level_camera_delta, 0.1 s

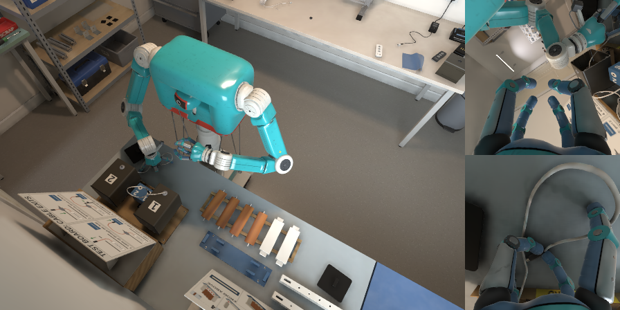R -384 1333 748, 0 100 1, 31 1 -95, 2, tips 0 -8 111, 83 0 117, 0 8 111, -85 0 117. L -221 1053 693, -93 7 37, 13 98 15, 29, tips 0 21 123, 22 0 123, 0 -21 123, -22 0 123. Base. Camera 1337, 1 85 53, 100 -2 0

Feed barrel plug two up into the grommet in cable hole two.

R500501500500500500498t500502498i502500499m500497496r495500496 L500500500500500500501t500500500i500500500m500499500r499500500
